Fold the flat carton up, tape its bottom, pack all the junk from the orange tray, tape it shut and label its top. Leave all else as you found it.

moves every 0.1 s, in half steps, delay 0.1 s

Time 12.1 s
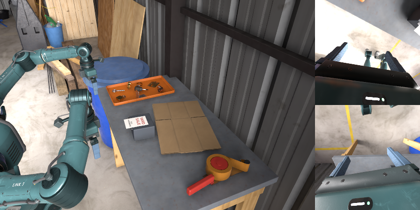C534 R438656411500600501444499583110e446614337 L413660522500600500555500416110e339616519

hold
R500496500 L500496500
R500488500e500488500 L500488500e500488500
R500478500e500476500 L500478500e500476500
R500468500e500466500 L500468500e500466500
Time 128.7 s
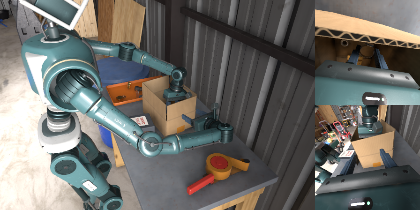C534 R538658467451519585586500550070e493641400 L517686500483598490414480453040e461615539

L500564500
L501532501
hold
L500500500
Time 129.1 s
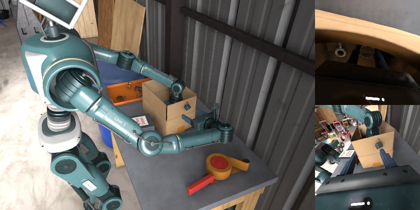C534 R538658467451519585586500550070e493641400 L517701500483598490414480453040e460621531

hold
hold
hold
L500498500500500500516
hold
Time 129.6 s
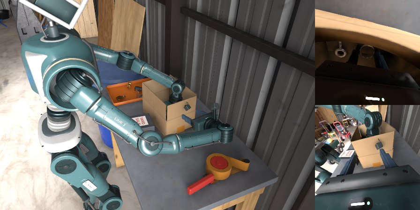C534 R538658467451519585586500550070e493641400 L517701500483598490414481453042e460621531

L500500500
hold
hold
hold
L510448505500500500510
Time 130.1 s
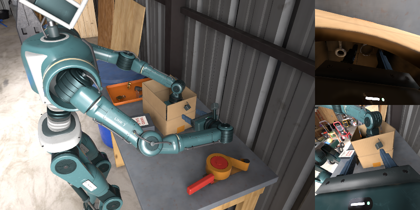C534 R538658467451519585586500550070e493641400 L517701501483598490414481453056e460621531

L518394508
L515366508
L506370503
L500368503500502500500e506430536
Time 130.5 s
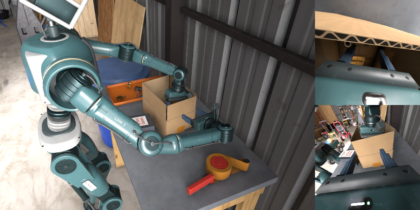C534 R538658467451519585586500550070e493641400 L520680502484598491414481453066e462613538

L496370504500506500500e501430531
L481378518497522497500e491436549
L466390534496538493500e478444571
Re500504500 L445414556496546493500e462454592
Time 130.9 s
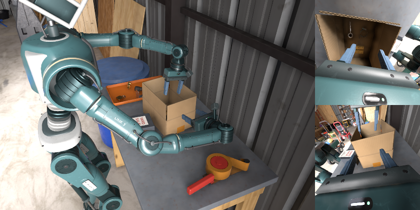C534 R538658467451519585586500550070e493640400 L517653504485598491409483463066e462599546

L427436572496548493500
L416458583496544493500
L410476588497540494500
L407490591499538496500
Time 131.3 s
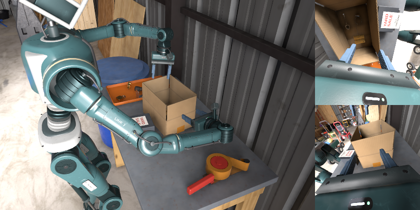C534 R538658467451519585586500550070e493641400 L502640520489599493401489495066e451591568

L407500591499536496500e403498589
Re499500496 L407508591499534496500
L407514591500534497500
L407524591500536497500
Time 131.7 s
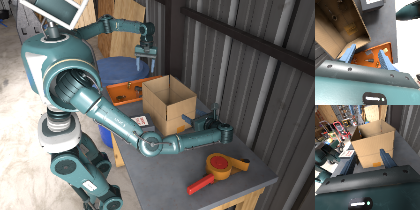C534 R538658467451519585586500550070e493641400 L482640539492600495402494521066e430591587

L407534591500536497500
L411538587500536494500
L413546583502536496500
L417560578502540496500
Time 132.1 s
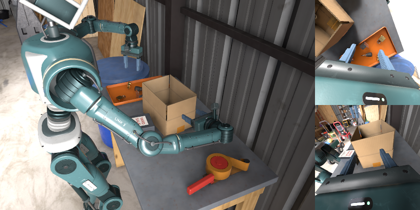C534 R538658467451519585586500550070e493641400 L462647558496600497412498547066e404595598

L426572573502544496500
L439590561503548494500
L454598548503548494500
L475566526503532497500
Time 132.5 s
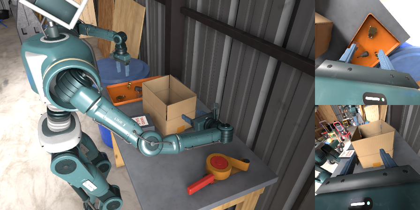C534 R538658467451519585586500550070e493641400 L448664572499600499431500573066e380598599

hold
L501502499
hold
L499508499500500500495
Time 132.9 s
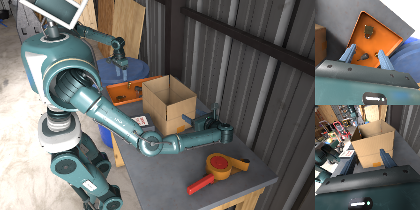C534 R538658467451519585586500550070e493641400 L446670574500600500438500579066e376599598

L489544491
L478584482
L474604478500498500500
L475606479e520520501
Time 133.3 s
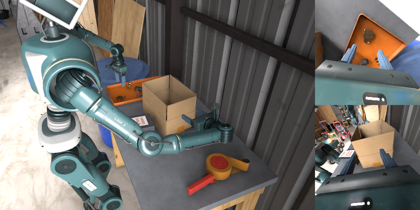C534 R538658467451519585586500550070e493641400 L443682572500600500438500579061e376601598

L482598484e523522501
L490582493
L494562497
L499540499
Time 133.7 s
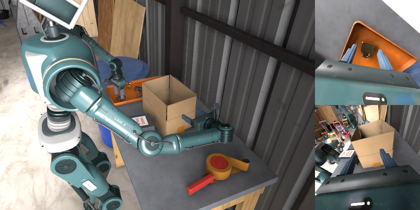C534 R538658467451519585586500550070e493640400 L439701569500600500438500578061e381607598

L500518500
hold
L500500500
hold
L500500500500500500460
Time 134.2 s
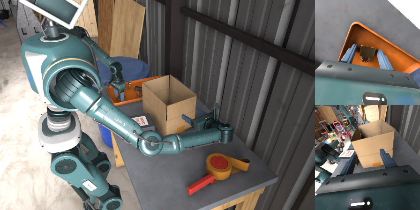C534 R538658467451519585586500550070e493640400 L439705569500600500437500578061e383609598

L500500500500500500460
L500500500500500500460
L500500500500500500460
L500500500500500500460
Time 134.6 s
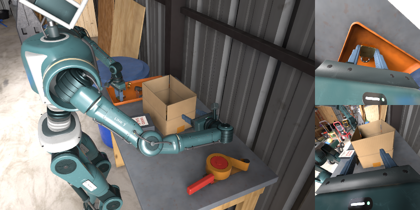C534 R538658467451519585586500550070e493640400 L439705569500600500437500578040e383609598

hold
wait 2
L501460499500496500500
L506418495499492501500
L515388489499482501500
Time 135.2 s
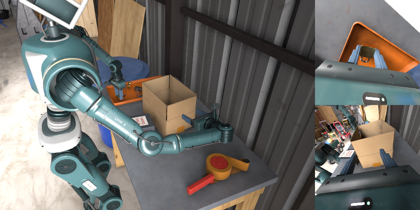C534 R538658467451519585586500550070e493641400 L440699568500600500436500577039e382608598

L522382483498472504500
L532380473498466504500
L545386464498466504500
L556396454497466506500e571486503
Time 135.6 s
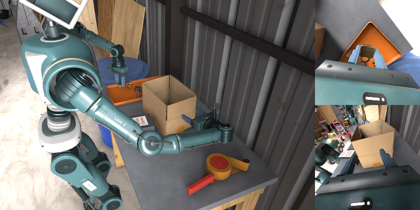C534 R538658467451519585586500550070e493640400 L445674564498600499422499562039e380602599

L567402446498464507500e593484501
L576414441500464506500e608484493
L584424434498466504500e617482482
L588434430498466504500
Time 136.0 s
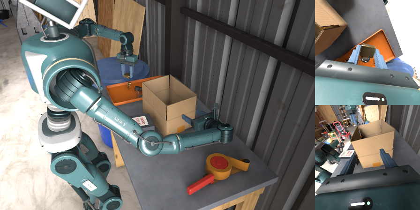C534 R538658467451519585586500550070e493640400 L460655553494600497408496540039e399599599

L591444428500464506500
L595454424500462506500
L597466422501462504500
L598478421501462504500e608484428
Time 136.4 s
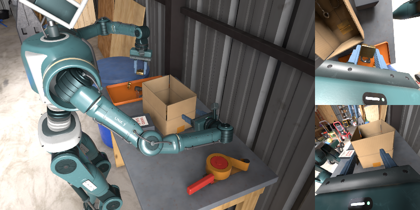C534 R538658467451519585586500550070e493640400 L480643537490599495401491514039e425595590

L600490419503460506500e600486417
L600510422503456506500e592496411
L595532426502452509500e581510407
L578562440502448509500e559530416
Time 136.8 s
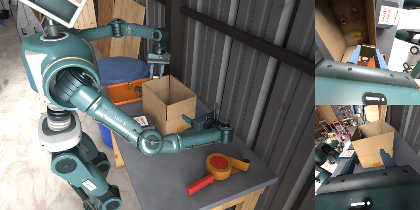C534 R538658467451519585586500550070e493640400 L501643520486599493403485483039e447593573

Re500502497 L557590456504450507500e541542430
L534616475504464504500e520556454
L515630492503482503500e507564472
L504632502e497564481
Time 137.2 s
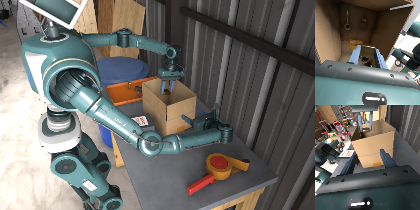C534 R538658467451519585586500550070e493641400 L511663511483598491413480454039e457601557

L500632503e498562477
L500626503
L499616501
L499590501
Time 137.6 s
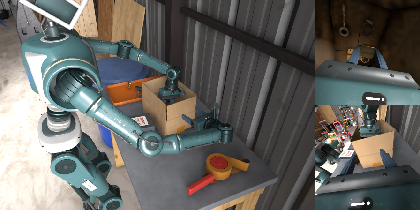C534 R538658467451519585586500550070e493641399 L512690511482598490414480453039e457615552

L499560501
L501528501
hold
hold
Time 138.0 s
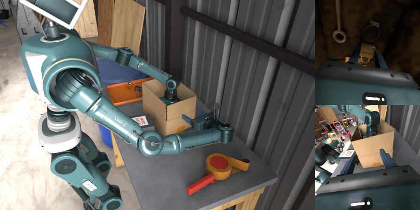C534 R538658467451519585586500550070e493641399 L511701511483598491414480453039e456622547

hold
hold
L500500500500500500516
hold
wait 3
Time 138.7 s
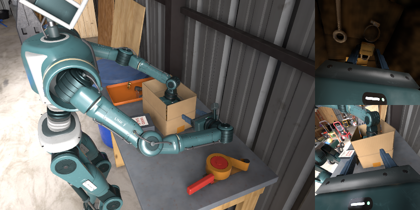C534 R538658467451519585586500550070e493641399 L511701511483598491414481453048e456622547

hold
hold
hold
L510444505500500500510
L517390509e509440530
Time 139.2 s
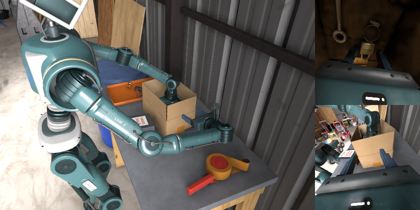C534 R538658467451519585586500550070e493641399 L511701511483598491414480453056e456622547

L515364508e507428534
L504364502e504430531
L499364501500500500500e500434530
L495370510500502500500e496434528
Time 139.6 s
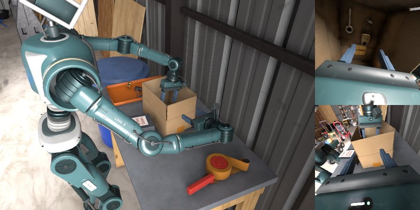C534 R538658467451519585586500550070e493640400 L514672513483598491414481453065e458609553

L483380532500510497500e485438543
L468402557500518494500e467448565
L450436584499518493500
L439464605500518494500
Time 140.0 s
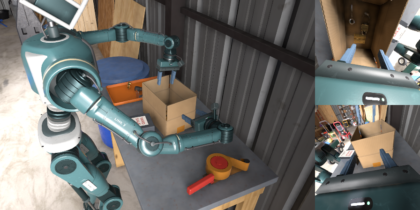C534 R538658467451519585586500550070e493641399 L509648521486599492409485461065e454596563

L431492614502516496500
L431506617500514497500
L431516614500514497500e405506574
L433522613500514497500e405502562
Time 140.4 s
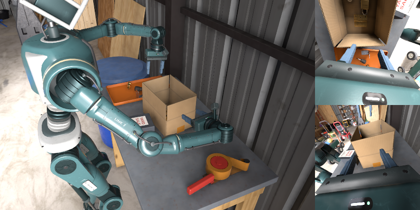C534 R538658467451519585586500550070e493641399 L495647546490599494405488471065e436595583

L433528613502512496500e404506552
L433530613502512496500e402508544
L433530613502512496500
L433532610501512499500
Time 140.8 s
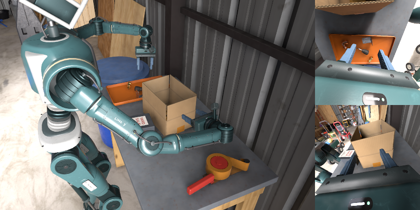C534 R538658467451519585586500550070e493640400 L480652570493600495402492481065e415596595

L433538613501512499500
L434538609502512496500
L434540612503514494500
L434540612503516494500
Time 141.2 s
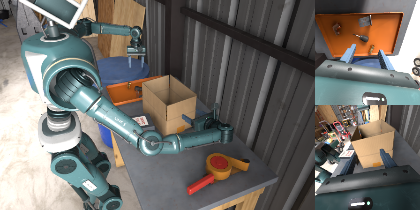C534 R538658467451519585586500550070e493640400 L466660594495600497401495489065e396598599

L434542612503522494500
L440540601505526493500
L463524563504518496500
L488508522
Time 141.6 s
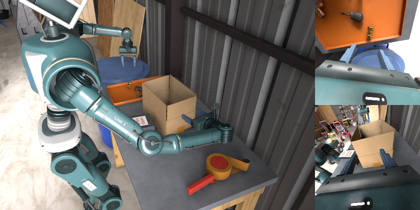C534 R538658467451519585586500550070e493640400 L452669616499600499400499505065e382599599

L501500501501502499500
hold
hold
L499544482500498500487
